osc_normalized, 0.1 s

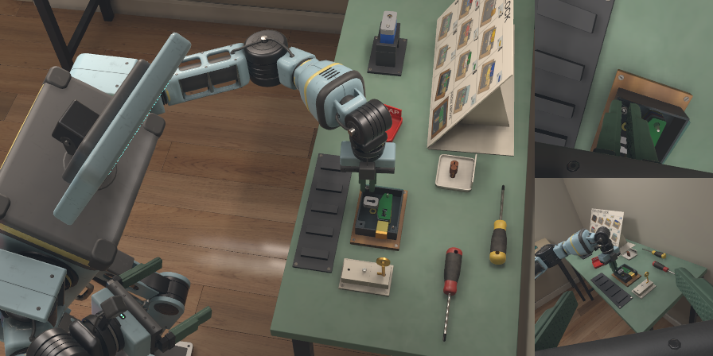R 403 -263 1256, 54 79 -29, 82 -57 -1, 110. L 619 228 894, 1 -3 -100, 99 11 0, 8. Base. Camera 765 -792 2355, -20 55 -81, 97 22 -9

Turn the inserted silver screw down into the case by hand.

[0.000, 0.000, 0.000, 0.000, 0.000, 0.000, -1.00, 0.000, 0.000, 0.000, 0.006, -0.004, -0.349, 1.00, 0.000, 0.000, 0.000]
